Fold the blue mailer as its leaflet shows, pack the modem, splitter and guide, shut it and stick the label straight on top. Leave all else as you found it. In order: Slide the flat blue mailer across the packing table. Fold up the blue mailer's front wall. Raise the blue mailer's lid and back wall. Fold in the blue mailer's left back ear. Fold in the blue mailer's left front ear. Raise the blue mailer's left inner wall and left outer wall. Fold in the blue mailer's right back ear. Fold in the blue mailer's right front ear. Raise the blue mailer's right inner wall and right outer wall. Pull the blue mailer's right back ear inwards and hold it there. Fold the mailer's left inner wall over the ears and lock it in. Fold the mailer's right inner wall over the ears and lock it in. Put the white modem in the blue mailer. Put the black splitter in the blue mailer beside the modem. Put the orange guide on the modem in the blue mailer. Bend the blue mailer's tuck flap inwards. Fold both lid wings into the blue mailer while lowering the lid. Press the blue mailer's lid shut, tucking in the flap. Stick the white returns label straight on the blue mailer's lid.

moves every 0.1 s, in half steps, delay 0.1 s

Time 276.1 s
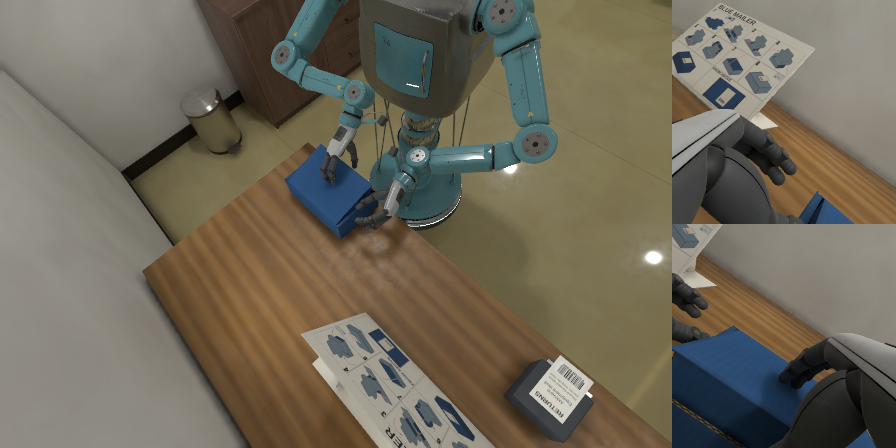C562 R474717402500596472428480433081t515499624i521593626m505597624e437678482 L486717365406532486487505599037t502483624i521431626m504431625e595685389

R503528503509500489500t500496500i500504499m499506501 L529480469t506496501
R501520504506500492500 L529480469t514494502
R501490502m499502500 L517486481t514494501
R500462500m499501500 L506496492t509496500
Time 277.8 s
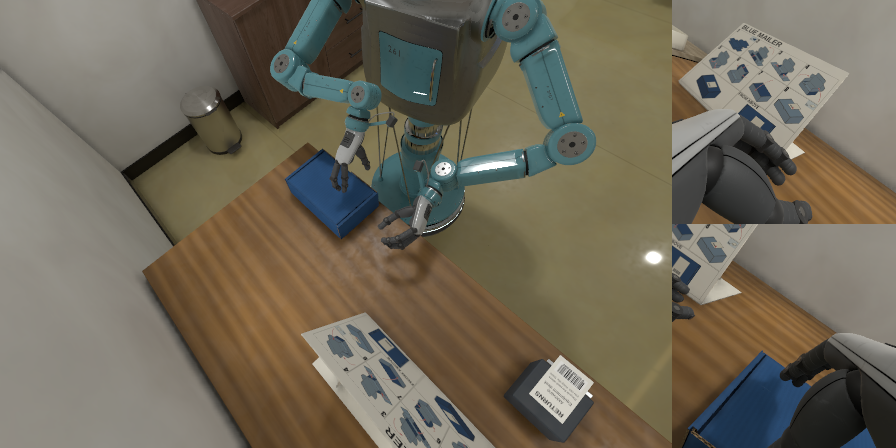C562 R484709388508597478432489428091t515493624i521596627m504601625e440674466 L505713345408533480481506598029t515474624i521431626m504431625e610679382

B529544544
B532549549
B534553553
B536555555
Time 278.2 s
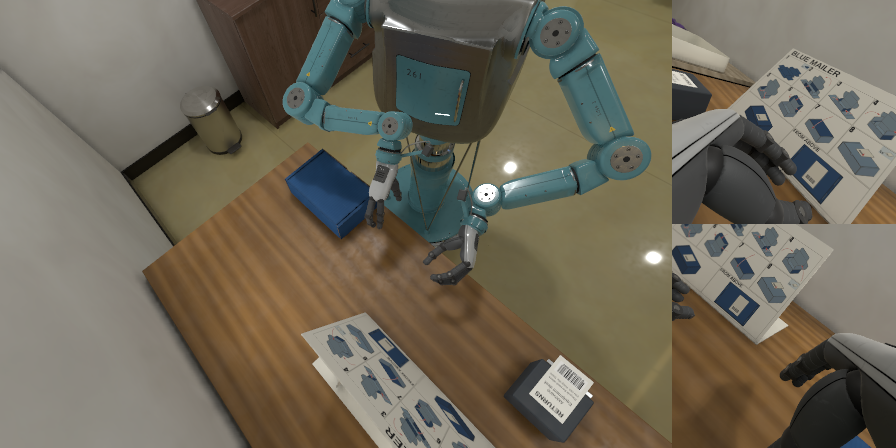C562 R508710358511597479443489419091t515493624i521596627m504601625e452674430 L534713318411533467467506594029t515474624i521431626m504431625e632679370

B537557556
B537557557
B536556556
B535554554
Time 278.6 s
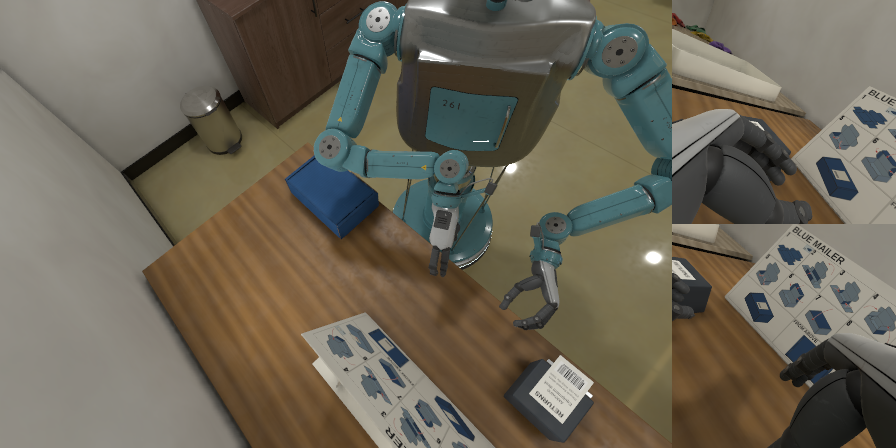C562 R543710325515597482458490410091t515493624i521596627m504601625e475674387 L576713290418533452451506587029t515474624i521431626m504431625e663679359

B533552551
B531548548
B528543543
B525537538
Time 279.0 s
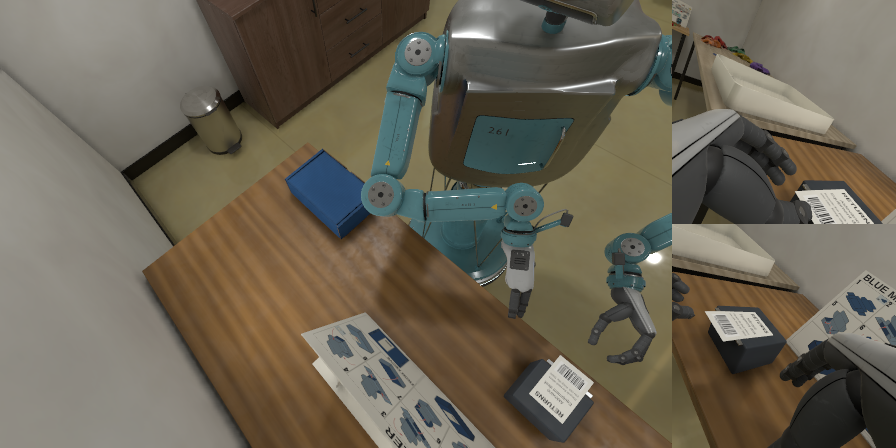C562 R579710302517597484472490404091t515493624i521596627m504601625e503674352 L617713273427532440438506579029t515474624i521431626m504431625e692679354

B521530531
B516523524
B511516517
B506509509
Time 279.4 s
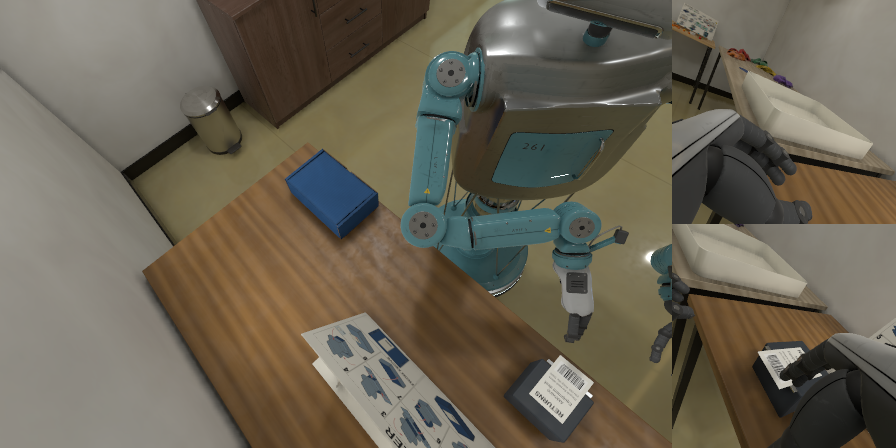C562 R601710291518597486481490402091t515493624i521596627m504601625e522674332 L641713265432532434432506573029t515474624i521431626m504431625e711679353

hold
hold
hold
hold
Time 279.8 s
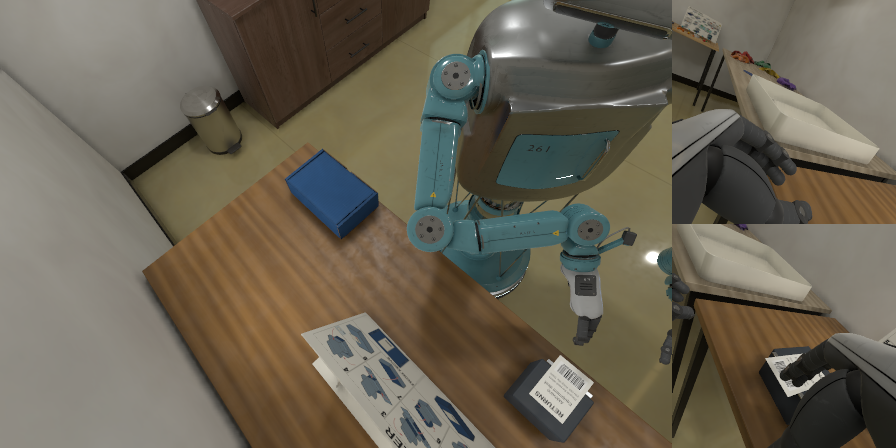C562 R602710291519597486482489402091t515493624i521596627m504601625e526674330 L643713265433532433431506572029t515474624i521431626m504431625e714679353

hold
R502504491487504506500t500505500i500503498m500495500
R503508482475508513500t500511500i500497498m500489500
R506510478467508515500t500512500i500496498m500488500
